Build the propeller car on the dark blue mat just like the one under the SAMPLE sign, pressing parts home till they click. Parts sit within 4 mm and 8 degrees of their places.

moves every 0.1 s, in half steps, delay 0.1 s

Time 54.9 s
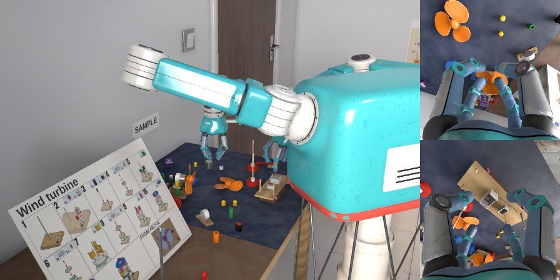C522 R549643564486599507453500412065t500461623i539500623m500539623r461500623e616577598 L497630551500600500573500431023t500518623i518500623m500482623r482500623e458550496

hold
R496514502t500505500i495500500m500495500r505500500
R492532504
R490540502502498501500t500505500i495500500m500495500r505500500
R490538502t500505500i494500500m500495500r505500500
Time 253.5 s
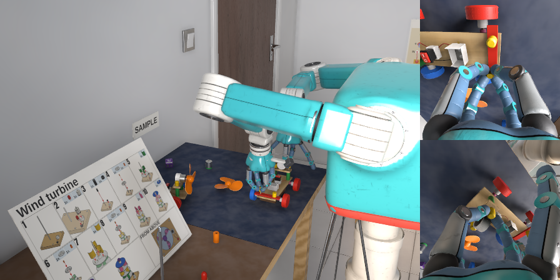C522 R557646570501600499453500412008t500490623i580500620m500512623r420500620e588591635 L533654544507599514530511405008t500511623i511500623m500489624r489500623e499565481

Li492503496m499509495r508503496
Lt500493496i492503496m499509496r508503496
Li492503496m499509496r508503496
Li492503496m499509496r508503496
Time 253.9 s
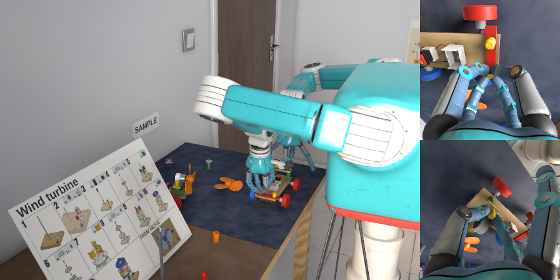C522 R557647570501600499453500412008t500490623i580500620m500512623r420500620e588591635 L533655544507599514530511405008t500511623i511500623m500489623r489500623e499566482

Li492503496m499509495r508503496
Li492503496m499509495r508503496
Li492503496m499509495r508503496
Li492503496m499509495r508503496
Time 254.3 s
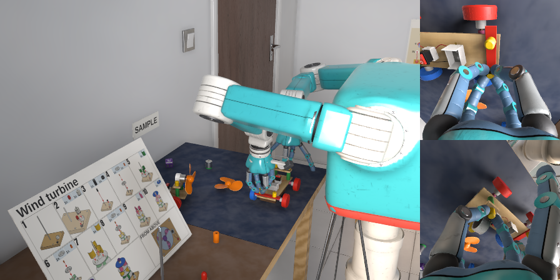C522 R557647570501600499453500412008t500490623i580500620m500512623r420500620e588591635 L533655544507599514530511405008t500511623i511500623m500489624r489500623e499566482

Li492503496m499509495r508503496
Li492503496m499509496r508503496
Rt500505498m500493497 Lt500494497i494502497m499507497r506502497
Rt500502499m500497499 Lt500498499i498501499m500503499r502501499
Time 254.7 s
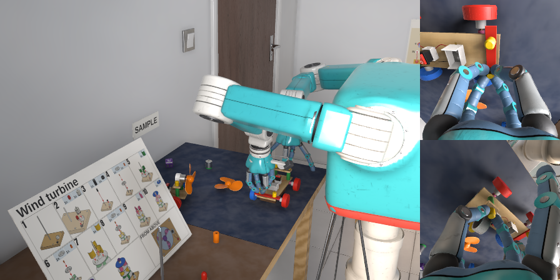C522 R557647570501600499453500412008t500490623i580500620m500512623r420500620e588591635 L533655544507599514530511405008t500511623i511500623m500489623r489500623e499565482

Rt500499500m500501500 Lt500501500i501500500m500499500r499500500
Rt500498500m500502500 Lt500502500i502500500m500498500r498500500
Rt500497500m500503500 L501496498t500503500i503500500m500497500r497500500
R501494498t500496500m500504500 L501490498t500504500i504500500m500496500r496500500
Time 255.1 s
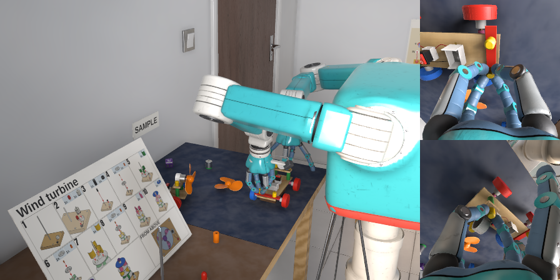C522 R557647570501600499453500412011t500489624i580500620m500513623r420500620e588591635 L533655544507599514530511405011t500512623i512500624m500488624r487500623e499565482

R501488498t500496500i504500498m500502500r496500498 L498482499i504500500r497500500
R501484498i510500494r490500494 L498484499
R501482498i511500493r488500492 L501490498
Ri509500493r489500492 L503496500m500499499
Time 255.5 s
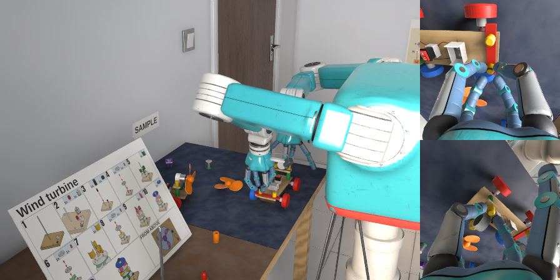C522 R557645570501600500453500412018t500484624i584500618m500516623r417500618e588590635 L532653544507599514530511405018t500516623i516500623m500484624r484500623e499564481

R501494498i507500494r492500494
Ri506500495r495500496
hold
Rt500504500i503500498m500496500r499500499 Lt500496500i496500500m500503500r504500500
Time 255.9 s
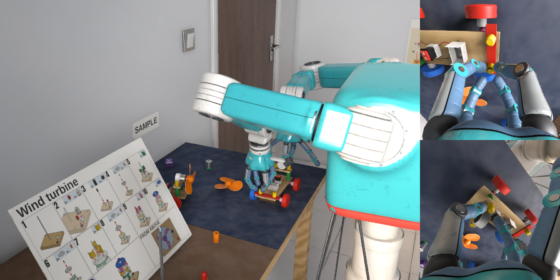C522 R557644570501600500453500412018t500484624i593500611m500516623r405500610e588589635 L532653544507599514530511405019t500516623i516500624m500484623r484500623e499564481

R501498498t500506500m500495500r499500499 Lt500494500i494500500m500504500r505500500
Rt500506500m500494500 Lm500505500r505500500
Rt500506500m500494500 Lt500494499i494500499m500505500r506500499
Rt500506500m500494500 Lt500494500i494500500m500505500r506500500
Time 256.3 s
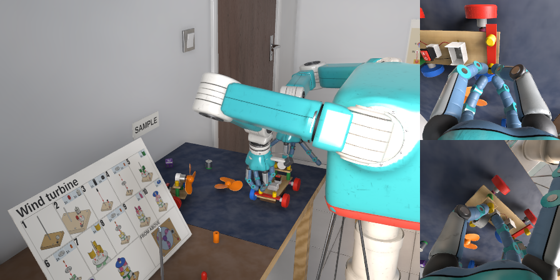C522 R557644570501600499453500412009t500489624i597500608m500512624r404500609e588589635 L532653544507599514530511405011t500511624i512500624m500487623r488500623e499564481

Rt500506499m500494499 Lt500495500i494500500m500505500r505500500
Rm500495499 Lt500495500i494500500m500505500r505500500
Rt500505497i499500501m500493496r501500501 Li494500499m500506500r506500499
Rt500508495i497500502m500488493r505500504 Lt500497499i496500498m500505499r504500499
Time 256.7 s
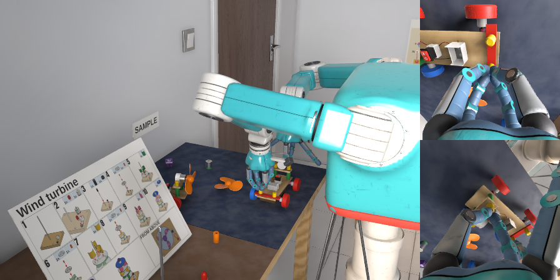C522 R557644570501600499453500412000t500495623i596500609m500507624r404500609e588589635 L532653544507599514530511405003t500507624i508500625m500491624r492500624e499564481

R501506498t500504498i494500505m500494497 L501504498t500493496i489500494m500508495r510500495
R501514498r505500504 L500514500t500488493i483500490m500514491r516500490
R502518501t500505498i495500504m500493496r505500504 L502520501t500488493i482500490m500515491r517500490
R502524501t500506497m500491495r505500503 L500524500t500491496i487500494m500510495r512500494
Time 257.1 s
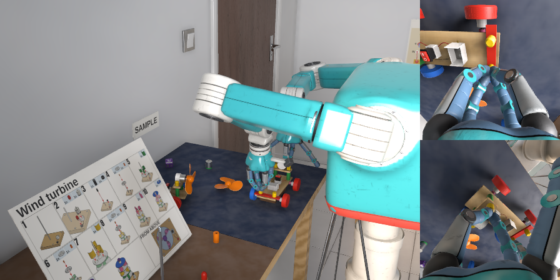C522 R557645570500600500453500412000t500496623i592500612m500506623r408500612e588590635 L533653544507599514530512405000t500506624i507500625m500493624r493500624e499565481

R502526501r504500503 L500526500
R502526501500500497500
Li487500493
hold
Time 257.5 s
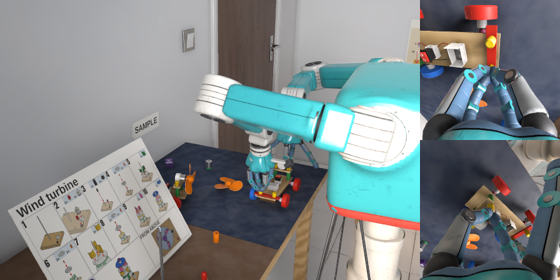C522 R557645570500600500453500411000t500496623i589500615m500506623r413500616e588590635 L533654544507599515530512405000t500506624i507500625m500493624r493500624e499565481

L500524500t500493496i490500495m500508496r510500495
R502520501t500502498i501500499m500495497r498500498 L500518500t500497498i496500498m500503498r504500498
R500512500t500494500i505500496m500503499r494500495 L500512500t500501500i501500500m500499500r499500500
R500504500t500489500i507500494m500510500r491500493 L500506500t500502500i502500500m500498500r498500500
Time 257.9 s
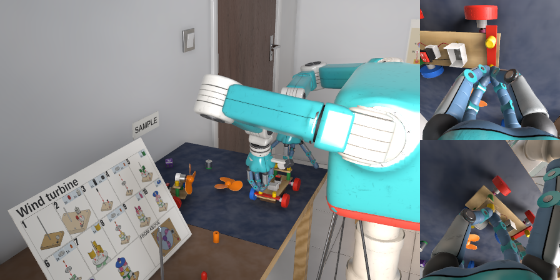C522 R557645570500600500454500411000t500496623i588500615m500506623r413500616e588590635 L533654544507599515530512405000t500506624i507500625m500493624r493500624e499565481

R502496501t500488501i507500494m500511501 L501500498t500503500i503500500m500497500r497500500
R503496500t500488502m500510502r495500496 Lt500505500i504500500m500496500r495500500
R501502498t500495501i502500498m500506501 Lt500512500i510500499m500490500r489500500
R501508498t500499500m500502500 L500506500t500510499i508500499m500492500r489500499
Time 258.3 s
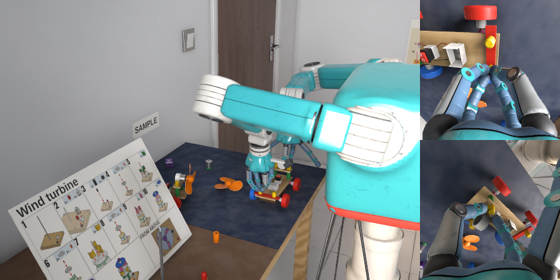C522 R557645570501600500453501412018t500484623i595500609m500515623r405500610e588590635 L532654544507599514530511405006t500509624i510500625m500490624r490500624e499565481

R500510500 L500508500t500505499i505500499m500496500r494500499
Lr499500499
Rt500501500 Lt500499500r501500500
hold
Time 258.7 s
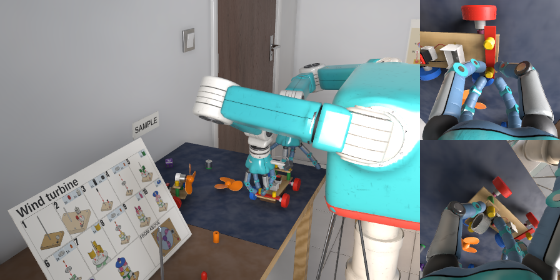C522 R557647570501600500453500412021t500482623i596500608m500517623r404500609e588591635 L532655544507599514530511405021t500518623i517500624m500483624r482500623e499566481

Lr501500500
Rt500503500m500497500 Lt500497500i496500500m500504500r503500500
Rt500505500m500496500 Lt500495500i494500500m500506500r505500500
Rm500496500 Lt500495500i494500499m500506499r505500500
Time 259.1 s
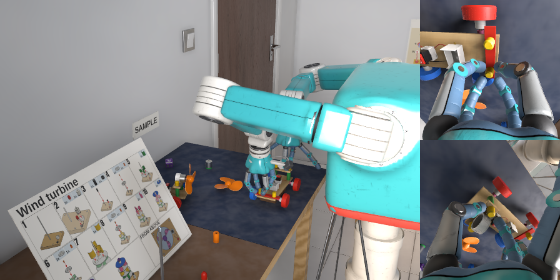C522 R557647570501600500453500412020t500484623i596500608m500517623r404500609e588591635 L532655544507599514530511405019t500517623i517500624m500484624r483500623e499566481

Rt500505500m500496500 Lt500495500i493500499m500507499r505500500
Rt500505500m500496500 Lt500495500i496500499m500502499r505500500
Rt500505500m500495500 Lt500498500i499500500r505500500
Rt500501499m500498499 Lt500498499i497500499m500504499r502500499
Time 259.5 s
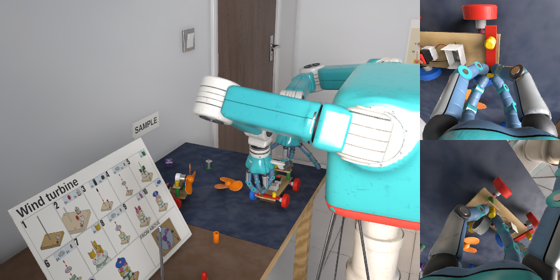C522 R557647570501600500453500412010t500489623i596500608m500513623r404500609e588591635 L532655544507599514530511405010t500511624i512500624m500488624r488500624e499566481

Rt500504497i499500501m500493496r502500502 L500500500t500495497i491500496m500510496r507500496
Rt500506496i497500503m500491495r505500504 Lm500509496r506500496
R501492498t500507497i495500504 L501492498i492500496
R501486498i495500504r505500504 L503484497
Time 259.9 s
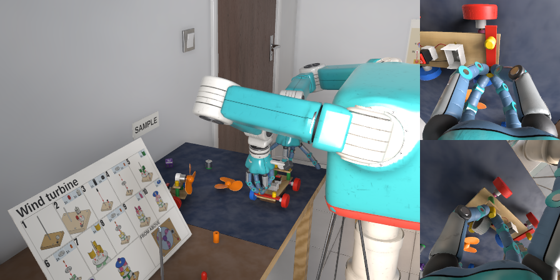C522 R557647570501600500453500412008t500490623i595500609m500511623r406500610e588591635 L532655544507599514530511405008t500511623i511500624m500489624r489500623e499566481

R500486500t500504498i495500504m500494497r505500504 L501486498
Rt500503498i495500503m500495498r505500504
Ri496500503r505500503
Ri496500503r502500502 Lt500495497i491500495m500509495r507500496
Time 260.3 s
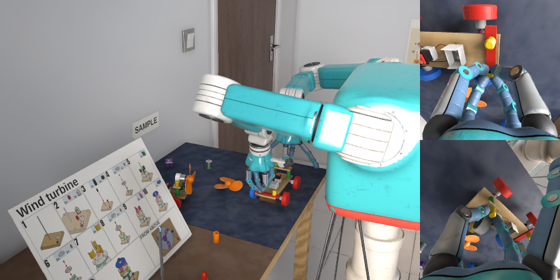C522 R557646570501600500453500412008t500490623i589500614m500512623r411500615e588590635 L532654544507599514530511405008t500511623i511500624m500489624r489500623e499565481

Rr501500501 Lt500494497m500510495r508500496
R503498500 Li490500495
R503504500r498500498 L501502498
R501510498 L501510498
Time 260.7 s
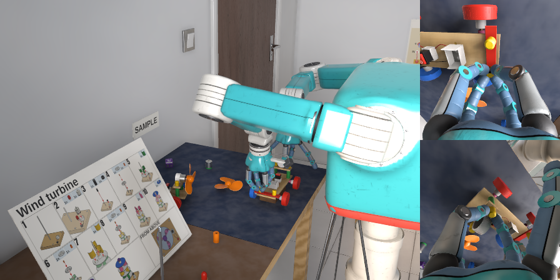C522 R557646570501600500453500412008t500490623i586500616m500512623r413500616e588590635 L532654544507599514530511405008t500511623i511500623m500489624r489500623e499565481

R500508500
Ri501500499m500494497r501500501
hold
L501498498
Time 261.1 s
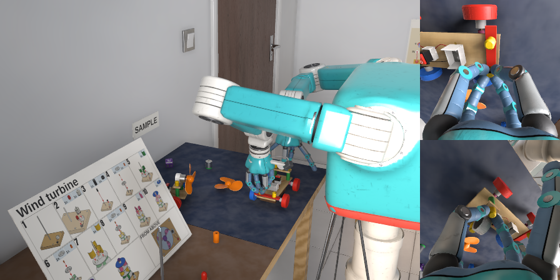C522 R557647570501600500453500412008t500490623i585500617m500512623r412500615e588591635 L532655544507599514530511405008t500511623i511500623m500489624r489500623e499566481

Rt500503499r501500500
Rr499500499
hold
Rr501500500 L501498498
